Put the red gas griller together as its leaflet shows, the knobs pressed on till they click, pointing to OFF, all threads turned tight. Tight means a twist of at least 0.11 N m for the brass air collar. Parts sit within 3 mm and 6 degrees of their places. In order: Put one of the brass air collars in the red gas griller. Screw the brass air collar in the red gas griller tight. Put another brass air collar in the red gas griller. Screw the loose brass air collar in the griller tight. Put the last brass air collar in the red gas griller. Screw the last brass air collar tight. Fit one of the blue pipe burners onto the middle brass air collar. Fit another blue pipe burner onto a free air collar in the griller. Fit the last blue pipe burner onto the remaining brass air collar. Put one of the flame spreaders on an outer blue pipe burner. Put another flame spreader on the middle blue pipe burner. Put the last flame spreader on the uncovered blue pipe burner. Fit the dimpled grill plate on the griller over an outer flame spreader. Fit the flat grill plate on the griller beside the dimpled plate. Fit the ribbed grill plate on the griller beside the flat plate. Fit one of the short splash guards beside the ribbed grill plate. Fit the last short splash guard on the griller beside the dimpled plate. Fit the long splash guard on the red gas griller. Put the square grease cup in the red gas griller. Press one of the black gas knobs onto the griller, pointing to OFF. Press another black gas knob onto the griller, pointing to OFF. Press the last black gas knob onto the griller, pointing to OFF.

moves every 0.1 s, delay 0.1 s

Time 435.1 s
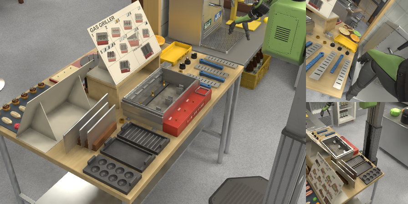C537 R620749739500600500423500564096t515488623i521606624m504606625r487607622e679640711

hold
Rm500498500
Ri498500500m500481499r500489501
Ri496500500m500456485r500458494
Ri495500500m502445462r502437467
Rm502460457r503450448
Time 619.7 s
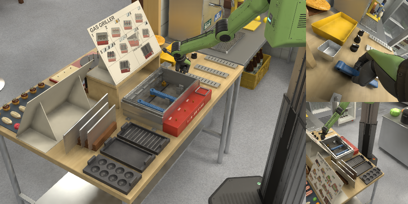C537 R536796708485599492562516577017t516530624i524561625m507562625r490543556e584705664

Rt500506499i499497499m500497499
R501500500t500499500i500501500m500501500r500499501
Rt500499500i500503500m500503500
Rt500498499i500504500m500504500
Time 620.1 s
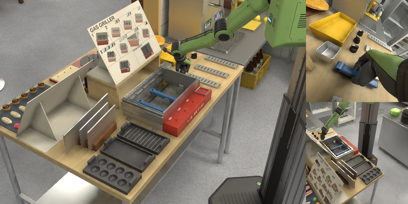C537 R536797708485599492563516576020t515527624i524562625m507563625r490543557e583704664

Rt500497499i500505500m500505500
Rt500494500i500508500m500507500r500499504
Rr500499505
Rt500498501m499503500r500498506
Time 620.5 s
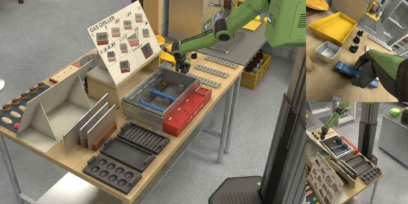C537 R536797708485599492563516576032t515523624i524569625m507570625r490541559e583704664

Rt500501500r500499505
R500499500500499500500
R499492501501496498500t500501500r500500502
R500485503501493497500
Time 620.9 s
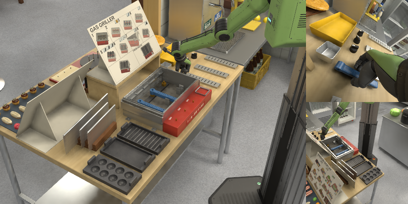C537 R536796709485599492562515577034t515522624i524572625m506571625r490540565e583704665

R505487506502495497500
R509493508502498498500
R507498506
hold
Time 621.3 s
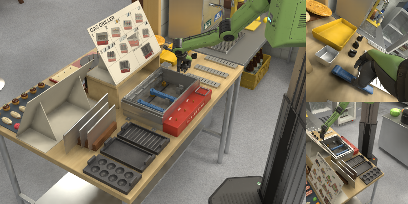C537 R538792711489599494558511581034t515522624i524572625m506571625r490540566e589706667

R500500500500500500500
hold
hold
hold
R501504500
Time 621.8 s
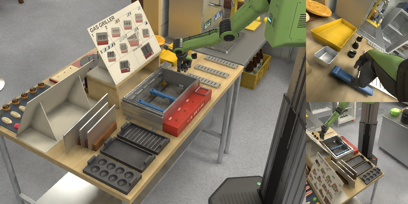C537 R539792711490599494558511581034t515522624i524572625m506571625r490540566e590706668

R501507501499500501500
R500506500
R501505499
R500504498
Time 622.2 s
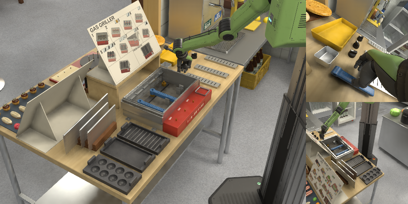C537 R539793712488599494558512581034t513523624i524572625m506571625r490540566e588705667

R499504496t502498501
R499503495499500499500t503497501
R500503495t504499501
R500502495500501500500t504501501
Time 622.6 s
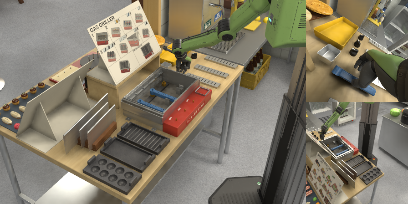C537 R537793710488599492557513581036t513521624i524572625m506571625r490540566e587705666

R500501494
R499501494499500500500t502502500
R498503495499500500500
R496504495499500501500t500502499
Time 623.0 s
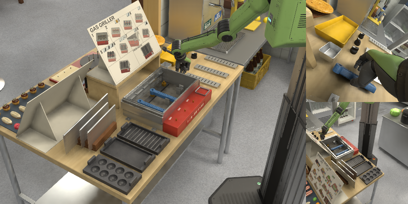C537 R536794708488599491558514580036t517521625i524572625m506571625r490540566e586706665

R496504494499500501500t499502499
R496504494499500501500
R496503493499501501500t499502500
R497502495t499501500
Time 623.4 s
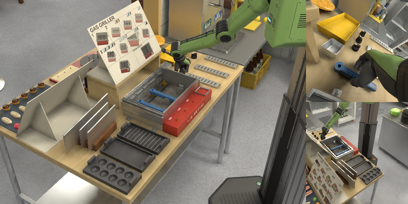C537 R534796705486599490558516580035t516522624i524572625m506571625r490540566e584705664

hold
R499500500500499500500t499499500
hold
R500500500500500500500
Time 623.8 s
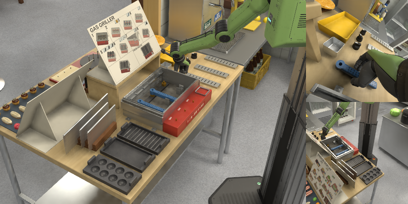C537 R534796704486598489558517580034t516523624i524572625m506571625r490540566e584705663

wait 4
R500500499
hold
hold
hold
R501499496501499500500t500508500i500492500m500492500
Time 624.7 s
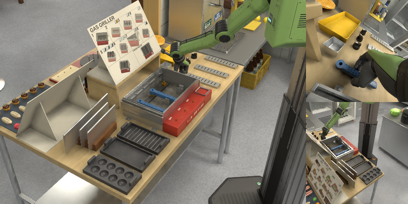C537 R534796704486598489558518580034t515522624i524572625m506571625r490540566e583705663

R503498493501498501500t500512500i500488500m500488500
R503498494t500512500i500488500m500488500
Rt500500499i499500499m500500499
Rt501509496i498498498m500498497r500500498
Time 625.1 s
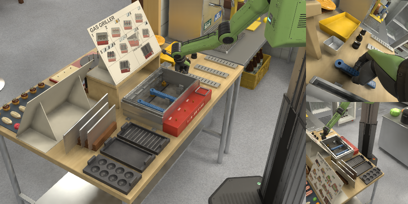C537 R534796702485598489556517581019t515529625i525563626m506563626r490540566e588708663

Rt502519493i498494497m500494496r500500497
R500500500t502522492i499491497m499491496r500500497
Rt502519493r500500497
Rt502520493i499489497m499489496r500500497
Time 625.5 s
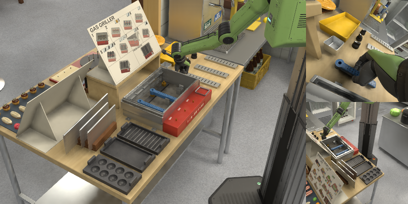C537 R534796702485598489556517581017t515532623i523564625m506564625r490540563e588708663

hold
R500493500501500499500r500501497
R500481499502500498500
R499468498503500498500
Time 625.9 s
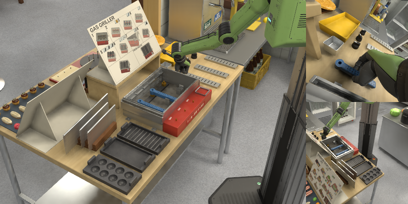C537 R534796702485598490556517581017t515532623i524564625m506564625r490540560e589708663

R500458495504501497500r500501498
R501455491503502495500
R501456485501503494500
R503464477501503496500r500501499
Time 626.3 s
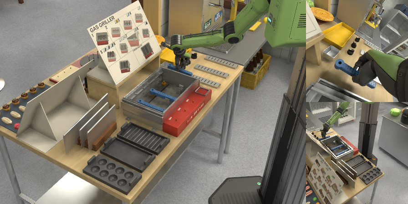C537 R535781701489599495558511581017t515532623i524564625m506564625r490542557e595709667

R507475468501503501500
R510482463500503505500
R510482465500502506500
R507484475499502504500
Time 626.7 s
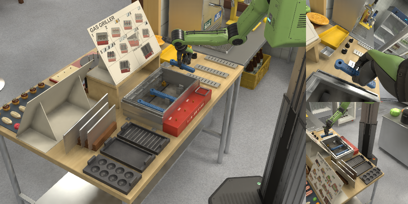C537 R537768691491600497561508578017t515532623i524564625m506564625r490543556e601711666

R502492487
hold
hold
hold
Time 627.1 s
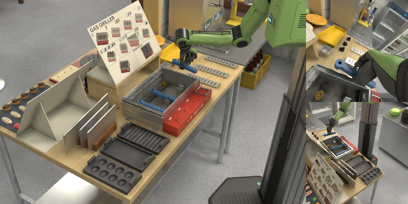C537 R539763682486599497563512577017t515532623i524564625m506564625r490543556e604713664

hold
B500500501
B500500511
B500500529
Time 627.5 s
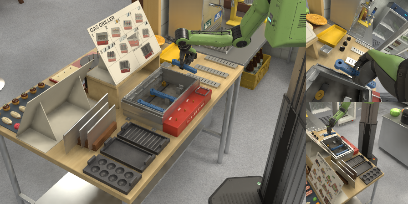C537 R539763682486599496563512577017t515532623i524564625m506564625r490543556e604713664

R499499499 B500500545
R499499498 B500500549
Rt501520493i498489496 B500500540
B500500521
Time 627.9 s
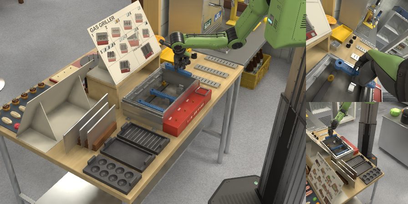C537 R529763670486599495554512583017t515532623i524564625m506564625r490543556e595713659

hold
R502499502
hold
hold
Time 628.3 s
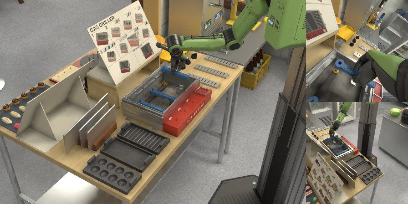C537 R526763666487599494551512585017t514532623i523563625m506564625r490543556e593713658

hold
R499512501499501498500
R499524505498502496500
R499528505498502496500
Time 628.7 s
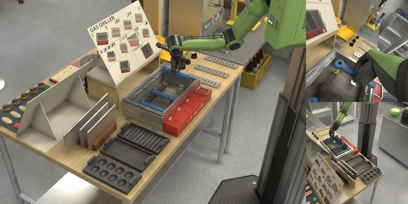C537 R526765666488599494551511585017t514532623i523563625m506564625r490543556e592713657

R499524503498501498500
R500521501498501499500
R501516501
R501509500
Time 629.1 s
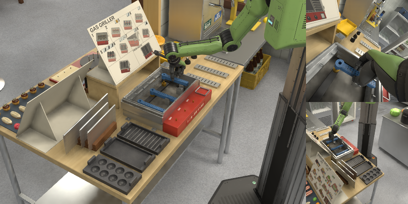C537 R526776668492599491554512583017t514532623i523563625m506564625r490543556e589713654

hold
hold
hold
R500501500500500501500
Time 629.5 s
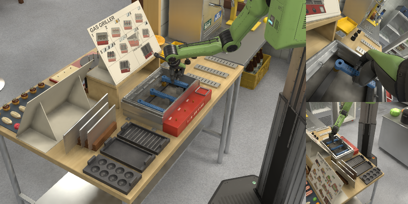C537 R526779668492599491554512583017t514532623i523563625m506564625r490543556e589713654

R500503500500500502500
R500504500
R500504500
R500506500
